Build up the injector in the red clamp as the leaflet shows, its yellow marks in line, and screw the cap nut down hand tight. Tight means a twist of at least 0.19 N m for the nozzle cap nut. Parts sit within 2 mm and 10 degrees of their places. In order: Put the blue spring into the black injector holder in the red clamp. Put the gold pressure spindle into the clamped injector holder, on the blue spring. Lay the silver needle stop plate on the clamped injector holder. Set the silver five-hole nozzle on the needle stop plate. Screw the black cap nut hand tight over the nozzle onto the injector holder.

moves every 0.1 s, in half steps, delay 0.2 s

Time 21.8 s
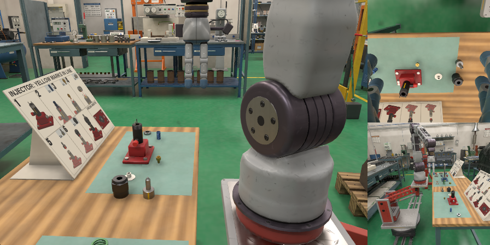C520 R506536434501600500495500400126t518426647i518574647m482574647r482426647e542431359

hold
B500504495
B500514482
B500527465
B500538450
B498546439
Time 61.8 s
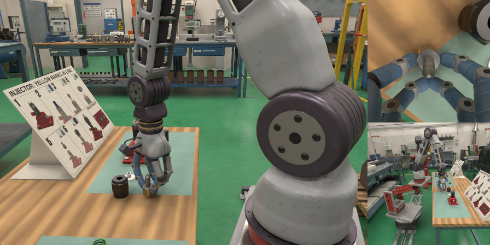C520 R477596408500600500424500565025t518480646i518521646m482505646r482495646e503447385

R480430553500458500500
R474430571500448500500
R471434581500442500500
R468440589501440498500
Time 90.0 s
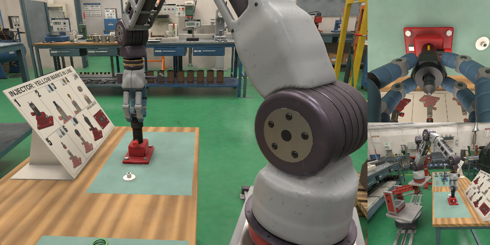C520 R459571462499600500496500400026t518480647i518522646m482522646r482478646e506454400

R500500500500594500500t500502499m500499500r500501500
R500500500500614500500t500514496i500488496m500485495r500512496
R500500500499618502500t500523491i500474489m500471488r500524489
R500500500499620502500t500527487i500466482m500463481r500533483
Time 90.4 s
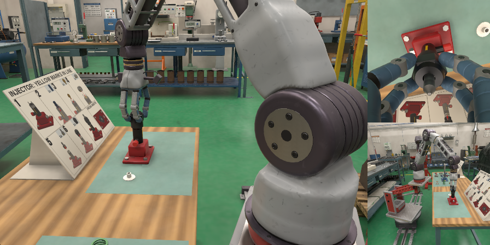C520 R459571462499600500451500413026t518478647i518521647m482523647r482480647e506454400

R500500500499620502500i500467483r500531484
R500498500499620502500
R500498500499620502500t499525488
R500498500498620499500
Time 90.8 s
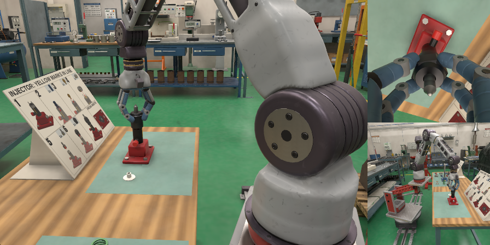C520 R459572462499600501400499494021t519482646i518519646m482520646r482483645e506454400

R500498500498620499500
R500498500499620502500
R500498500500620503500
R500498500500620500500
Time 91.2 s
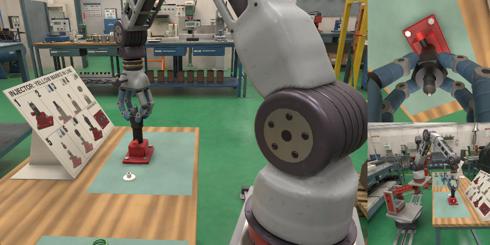C520 R459572461501600501425500566021t519482646i518519646m482520646r482483645e505454400

R500498500499620502500
R502498501499620502500
R502498501499620502500
R502498501500618500500
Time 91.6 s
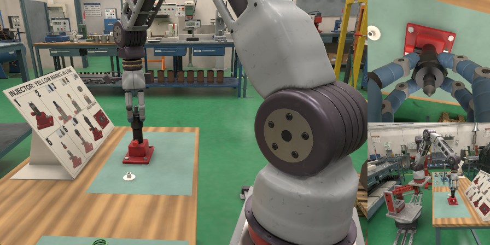C520 R459572461500600500505500600021t519482646i518519646m482520646r482483645e505454400

R502498501500618500500
R502498501499620502500
R502498501499620502500
R502498501500620500500
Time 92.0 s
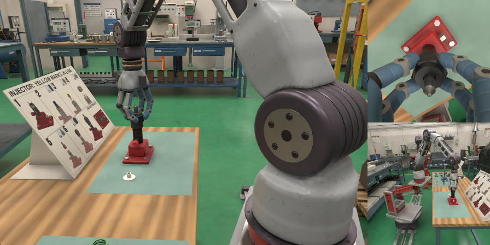C520 R459572462501600500580499559021t519481646i518518646m482520646r482483645e505454400

R503498500500620500500
R503498500500620500500
R503498500499612502500
R503498500500570500500
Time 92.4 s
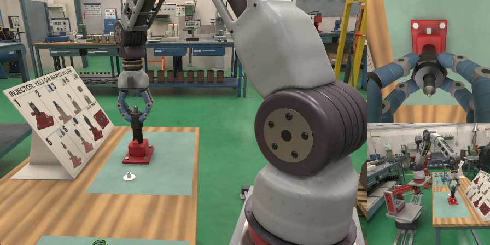C520 R459572462500600499593500464021t519481646i518518646m482520646r482483645e505454400

R503498500500526500500
hold
hold
Rt499513495i500483493m500481493r500516494
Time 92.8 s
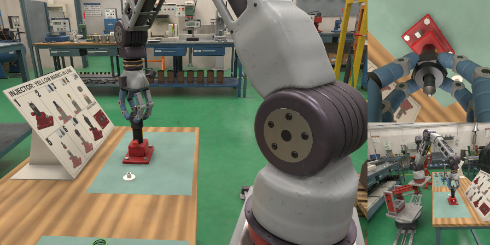C520 R459572462500600499577500436021t519481646i518518646m482520646r482483646e505454400

Rt499500500i500499500m500499500r500501500
Rt500499500i500501500m500501500r500499500
hold
Rt500500499
R500500500500490500500i500501500m500501500r500501500
R500500500500450500500t500496500i500505500m500505500r500497500
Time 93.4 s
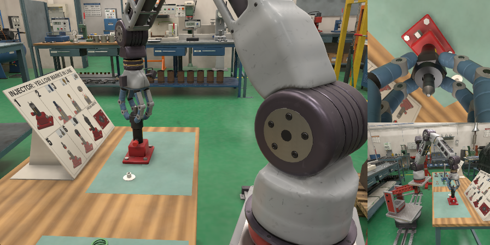C520 R459572462500600499578500437026t519478646i518520646m482522646r482479646e505454400

R500500500501406498500t500491500i500510500m500510500r500491500
R500500500501386498500i500509500m500508500r500489499
R500500500500382500500t499495500i500506500m500504500r500491499
R500500500500382500500i500502500r500497500
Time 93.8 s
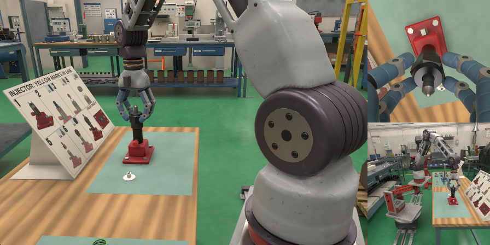C520 R459572462501600499600499500043t519470646i518529646m482530647r482470646e505454400

R500500500501382498500r500501500
R498500499501382498500r500502501
R500500500500382500500
R500500500500380500500
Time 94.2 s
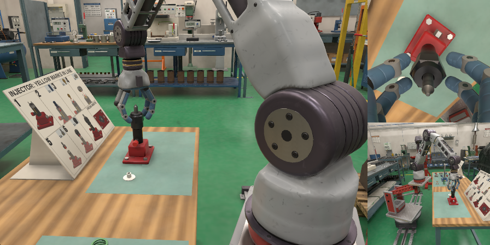C520 R459572462501600500563499578044t518470646i518530646m482530647r482469646e505454400

R500500500500380500500
R500500500500382500500
R502500501500382500500
R500500500500382500500
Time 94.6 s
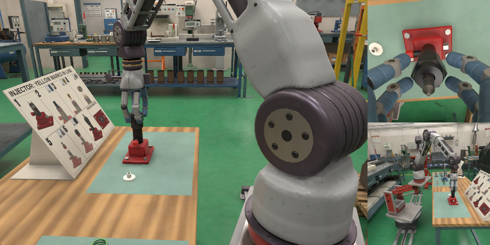C520 R459572462501600500490500600044t518470646i518530646m482530647r482470647e505454400

R500500500502382501500
R500500500502382501500
R500500500501380498500
R500500500501380498500
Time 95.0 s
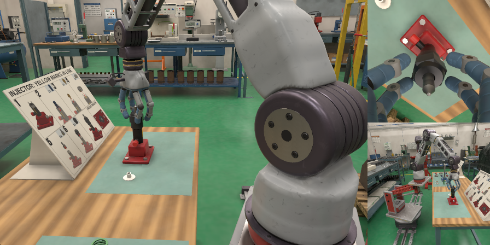C520 R459572462500600501417499556044t518470646i518530646m482530647r482470647e505454400

R500500500500382500500
R500500500500382500500
R500500500501382498500
R500500500501382498500
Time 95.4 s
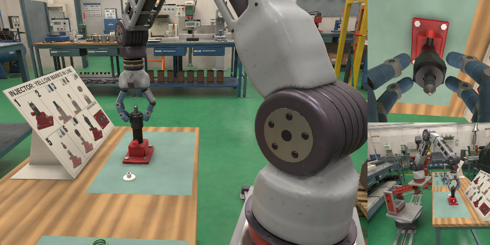C520 R459572462499600500405499470044t518470646i518530646m482530647r482470647e505454400

R500500500500382500500
R500500500500380500500
R500500500503388500500
R500500500502430501500
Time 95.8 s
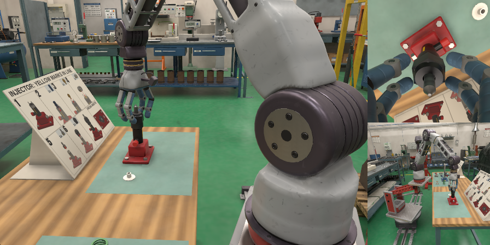C520 R459572462499600499463499407044t518470646i518530646m482530647r482470647e505454400

R500500500500476500500
R500500500
hold
R500500500500500500500t500501500i500499500m500498500r500502500
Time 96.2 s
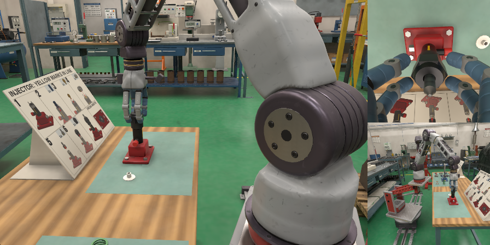C520 R459572462499600500493500400044t518470646i518530646m482530647r482470647e505454400

R500500500t500504500i500496500m500495500r500505500
Rr500505500
Rt500504500i500496500m500495500r500505500
Rt500504500i500496500m500495500r500505500
Rt500504500i500496500m500495500r500505500
